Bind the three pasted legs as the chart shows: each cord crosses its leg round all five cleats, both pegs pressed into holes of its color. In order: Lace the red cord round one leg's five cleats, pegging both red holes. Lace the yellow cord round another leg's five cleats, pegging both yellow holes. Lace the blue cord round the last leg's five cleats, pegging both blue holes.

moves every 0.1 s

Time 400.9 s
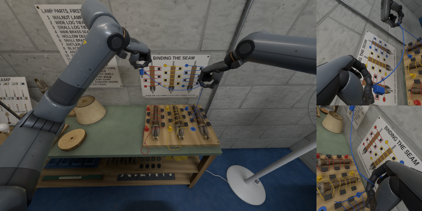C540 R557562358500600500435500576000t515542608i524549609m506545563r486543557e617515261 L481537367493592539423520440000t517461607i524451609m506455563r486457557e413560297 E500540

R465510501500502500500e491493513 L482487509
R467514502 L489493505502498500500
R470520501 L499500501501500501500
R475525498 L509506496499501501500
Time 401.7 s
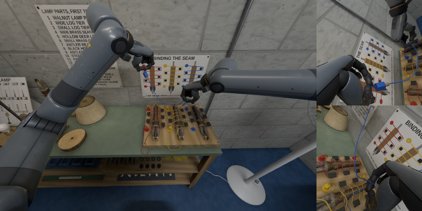C540 R540583353500600500436500577000t515542608i524549609m506545563r486543557e614516268 L487542364492593536421516442000t517461607i524451609m506455563r486457557e414561297 E500540

R514522476 L523516484495504501500
R520516475 L523516483495504501500
R527512479 L522516482496504501500
R533509485 L521516482496504501500
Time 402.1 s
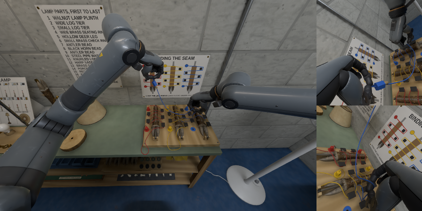C540 R550590344500600501436499577000t515542608i524549609m506545563r486543557e620521258 L497549356493595531417512445000t517461607i524451609m506455563r486457557e418563299 E500540

R535506491 L520515482495505501500
R536504496 L519515483495504501500
R537503500 L518514483496504502500
R537501503 L516513483497504502500
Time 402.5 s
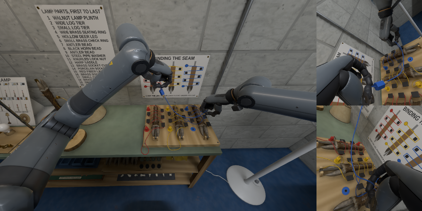C540 R566592342500600501436499577000t515542608i524549609m506545563r486543557e624523248 L505555348492596526413506450000t517461607i524451609m506455563r486457557e421565300 E500540

R536497507499499500500 L514511485497503501500
R535494510 L511509488497502501500
R533491512 L506505494
R530485513500499500500 L501500499
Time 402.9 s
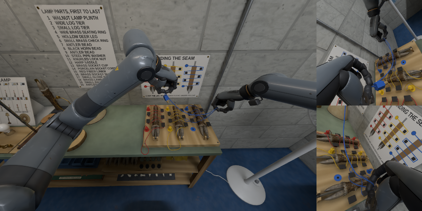C540 R581589347500600500435500576000t515542608i524549609m506545563r486543557e624524246 L509558344492597523412504452000t517461607i524451609m506455563r486457557e423566300 E500540

R517472514500497500500 L495496504501499499500
R503458515500495500500e493488513 L491493509502498499500
R496452516500494499500e491486516 L488491512502498499500
R493452516500494499500 L488490512502498499500
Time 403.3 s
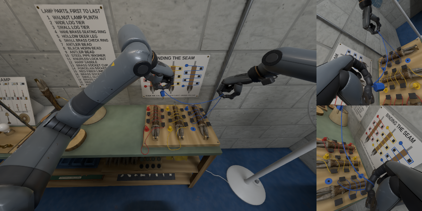C540 R583571354500600500430500571000t515542608i524549609m506545563r486543557e622520250 L505555348492597525413506450000t517461607i524451609m506455563r486457557e422565300 E500540

R494463512499495500500 L490492510502498499500
R497472508500497500500 L493494508502498499500
R499485504 L496496504
hold
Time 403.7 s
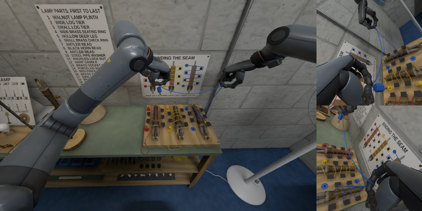C540 R582561357500600500427500569000t515542608i524549609m506545563r486543557e620517255 L502552351493596527415508449000t517461607i524451609m506455563r486457557e421564300 E500540

hold
hold
hold
hold
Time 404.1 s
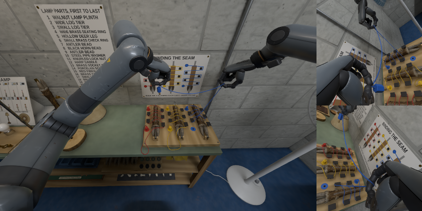C540 R582561357500600500427500569000t515542608i524549609m506545563r486543557e620517255 L502552351493596527415508449000t517461607i524451609m506455563r486457557e421564300 E500540

L500501500
hold
hold
hold
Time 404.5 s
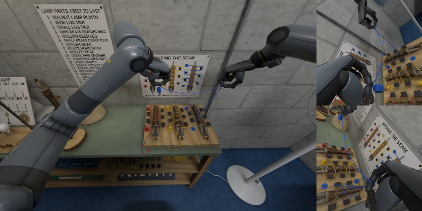C540 R582561357500600500427500569000t515542608i524549609m506545563r486543557e620517255 L502553351493596527415508449000t517461607i524451609m506455563r486457557e420565299 E500540

hold
hold
hold
hold
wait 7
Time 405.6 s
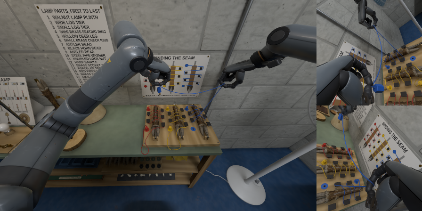C540 R582561357500600500427500569000t515542608i524549609m506545563r486543557e620517255 L502553351493596527415508449000t517461607i524451609m506455563r486457557e421565299 E500540

hold
hold
hold
hold
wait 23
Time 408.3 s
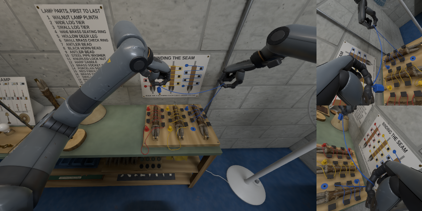C540 R582561357500600500427500569000t515542608i524549609m506545563r486543557e620517255 L502553351493596527415508449000t517461607i524451609m506455563r486457557e421565299 E500540

hold
hold
hold
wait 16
R500510500500499500500 L512510487498503501500
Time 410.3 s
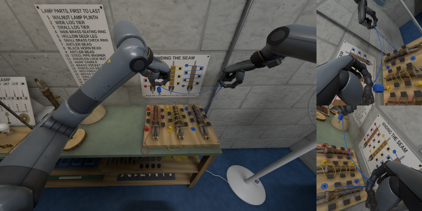C540 R582561357500600500427500569000t515542608i524549609m506545563r486543557e620517255 L502553351493596527415508449000t517461607i524451609m506455563r486457557e421565299 E500540

R499522501 L523519476495505502500
R500536502 L523517477495504502500
R500544501500499500500 L516512484497503502500
R500543499500498500500 L512510487497503501500
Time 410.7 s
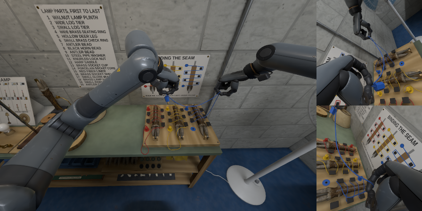C540 R582575357500600500426500568000t515542608i524549609m506545563r486543557e620519257 L511560342491597522412502453000t517461607i524451609m506455563r486457557e424567300 E500540

R501537495e502504500 L512510486497503501500
R503532489 L513510486497503501500
R505528483500499500500 L513510486497503501500
R505527479500499500500 L512509487497502501500
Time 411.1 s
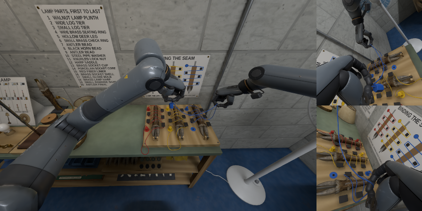C540 R583590353500600500425500566000t515542608i524549609m506545563r486543557e622522255 L517564336491598518409499457000t517461607i524451609m506455563r486457557e427569301 E500540

R503526478 L510508489498502501500
R501526478500499500500 L507506493499502501500
R498526478 L504503496
R492524480500499500500 L500500500
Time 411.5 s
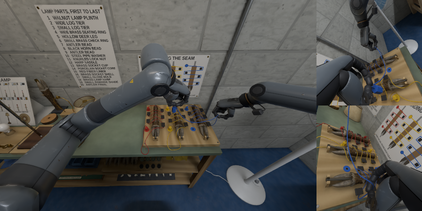C540 R583602343500600500424500565000t515542608i524549609m506545563r486543557e624525248 L520567333490598516409497460000t517461607i524451609m506455563r486457557e429569301 E500540

R486522482500499500500 L496497504500499499500
R478517487500499500500 L490492510502498499500
R471512491500499500500 L485488514503497499500
R467508496 L483486517503497498500
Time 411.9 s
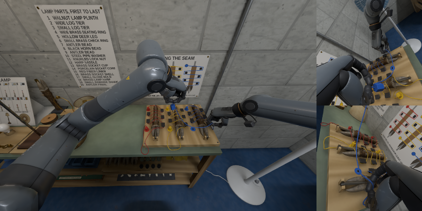C540 R574609337500600500423500564000t515542608i524549609m506545563r486543557e625526248 L516564337490598518410499457000t517461607i524451609m506455563r486457557e427568301 E500540

R465504500500499500500e495496516 L483487518504496498500
R461501503 L484488516504496499500
R458498504501499500500 L487490513503498499500
R457494503500499500500 L490491510502498499500
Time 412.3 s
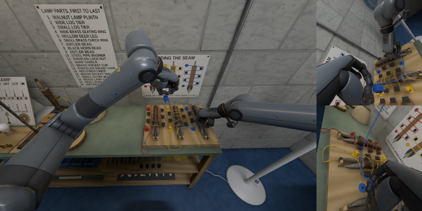C540 R560610338500600500422500563000t515542608i524549609m506545563r486543557e622524256 L510559343491597522412503453000t517461607i524451609m506455563r486457557e424566300 E500540

R460487503500499500500 L491493509502498499500
R475472501501498500500 L491493509502498499500
R492458498 L492493508502498499500
R501451496500499501500 L495495504
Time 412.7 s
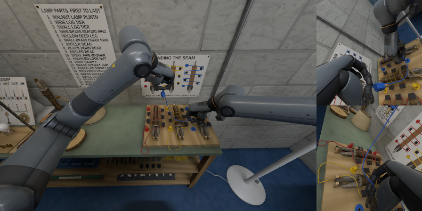C540 R547601338501600500421500561000t515542608i524549609m506545563r486543557e620521258 L506556347492597524413506451000t517461607i524451609m506455563r486457557e422566299 E500540

R504451496499498501500e502490484 L499498500
R505451497e501490486 L503502498
R504452498500498500500 L505504496499501501500
R504461498 L504504495
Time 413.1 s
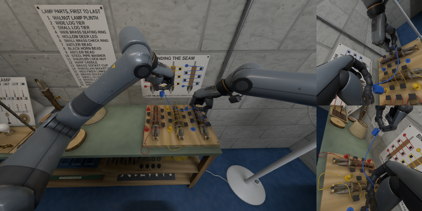C540 R548578337500600501420500559000t515542608i524549609m506545563r486543557e621518252 L506556347492597525413506451000t517461607i524451609m506455563r486457557e422566300 E500540

R503472498 L503502496
R501485499 L502501498
L500501500499500500500
hold
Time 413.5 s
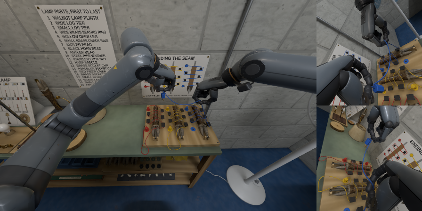C540 R549570337500600500419500559000t515542608i524549609m506545563r486543557e621518251 L507557346492597524413505451000t517461607i524451609m506455563r486457557e422566300 E500540

hold
hold
hold
hold
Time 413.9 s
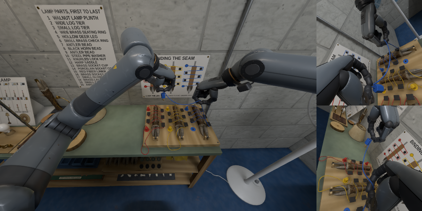C540 R549570337500600500419500559000t515542608i524549609m506545563r486543557e621517251 L507557346492597524413505451000t517461607i524451609m506455563r486457557e422566300 E500540

hold
hold
hold
hold
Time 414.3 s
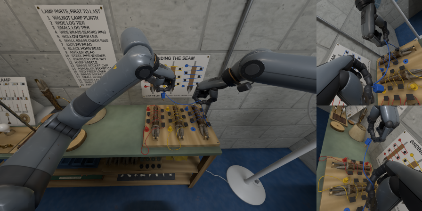C540 R549570337500600500419500559000t515542608i524549609m506545563r486543557e621517251 L507557346492597524413505451000t517461607i524451609m506455563r486457557e422566300 E500540

hold
hold
R502508498499498500500 L503507500
R504518497498495500500 L505516500499500499500
R506529496497492501500 L508527501498500499500
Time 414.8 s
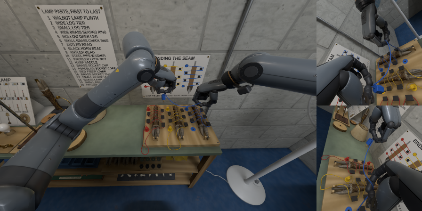C540 R550574336500600499417501556000t515542608i524549609m506545563r486543557e621518252 L508560346492597523413505451000t517461607i524451609m506455563r486457557e422568300 E500540

R506535494496491501500 L510534502497500499500
R507538490496490501500 L512536503497500499500
R508537487496490501500 L513536502497500499500
R508535484496490500500 L517535500497500499500
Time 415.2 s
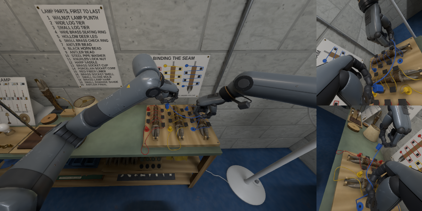C540 R553590332499600493410502544000t515542608i524549609m506545563r486543557e622521253 L513576347493598519413504451000t517461607i524451609m506455563r486457557e424575297 E500540

R507533482496490500500 L520533500497500499500
R507531480496491501500e500503501 L524529499497500499500
R507529478496491501500 L528526498497500498500
R507526477496491500500 L531522498498500498500
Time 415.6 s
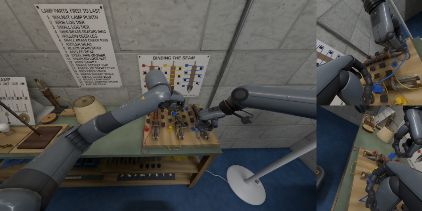C540 R556603323500599487405504530000t515542608i524549609m506545563r486543557e622522254 L524589347495599514413502450000t517461607i524451609m506455563r486457557e430580297 E500540

R507526475496491500500 L532520498498500499500
R507526475496491500500 L532520497498500499500
R507525476496491500500 L531520497498500498500
R505520481497493501500 L525517498498500499500
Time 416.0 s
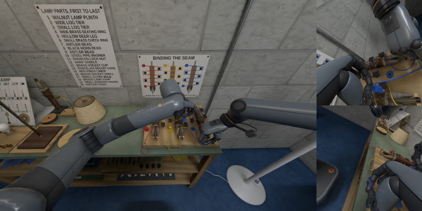C540 R559614312502598481402505517000t515542608i524549609m506545563r486543557e623525253 L538598346497599510413502450000t517461607i524451609m506455563r486457557e440582298 E500540

R503514486498495501500 L518511499498500499500
R502507492498497500500 L510505499
hold
R499500500
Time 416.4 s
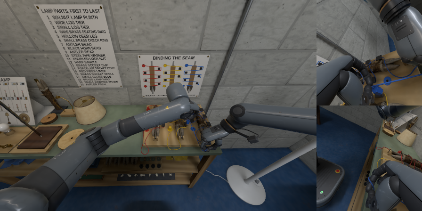C540 R560618308502598479401504512000t515542608i524549609m506545563r486543557e623526253 L543601345497600508413502450000t517461607i524451609m506455563r486457557e444583298 E500540

hold
hold
hold
hold
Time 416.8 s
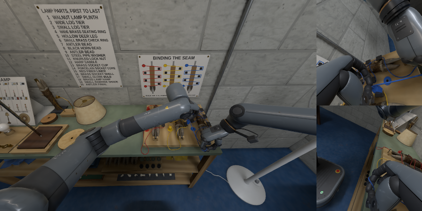C540 R560618308502598479401504512000t515542608i524549609m506545563r486543557e623526254 L543601345497600508413502450000t517461607i524451609m506455563r486457557e444583298 E500540

hold
L502502500502501499500
L505504500505503497500
L508506500507506495500
